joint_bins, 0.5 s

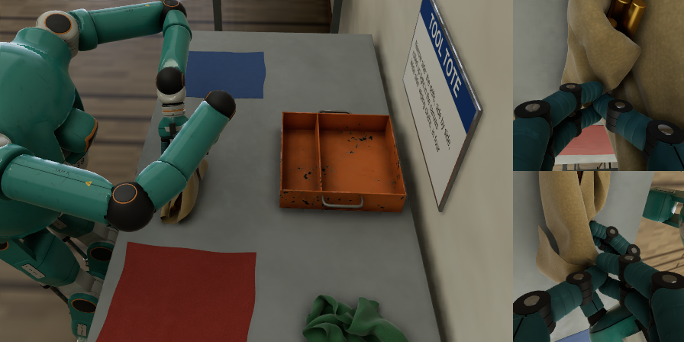R joints 97 42 -63 89 116 -91 -115, 417 -4 142, -43 28 -86, -90 -13 41, 0, tips 0 -2 144, 12 6 146, -12 7 145. L joints 87 58 -71 126 -103 57 90, 392 7 68, 9 -50 -86, 100 4 8, 0, tips 0 4 146, 12 -5 147, -12 -4 147. Torso joints 440. Base. Camera 633 -927 1022, -3 70 -71, 100 4 0

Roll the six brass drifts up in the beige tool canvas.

133 125 121 118 123 130 122 1 128 128 128 128 128 128 128 128 128 129 124 128 109 155 129 100 0 128 128 128 128 128 128 128 128 128 128 128 128 128
